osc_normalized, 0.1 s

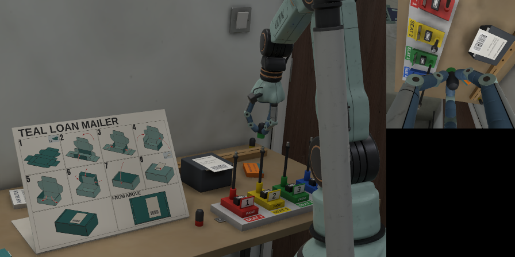R 266 -261 213, 9 -7 -99, 81 -57 12, 15, tips 0 -13 145, 15 8 145, -15 8 145. Base. Camera -342 1221 702, 47 -83 -30, -86 -50 5

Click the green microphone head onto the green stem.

[-0.094, -0.060, 0.057, 0.005, 0.008, 0.001, 0.99, 0.000, 0.000, 0.000, 0.000, 0.000, 0.000, 0.000, 0.000, 0.000, 0.000, 0.000, 0.000]
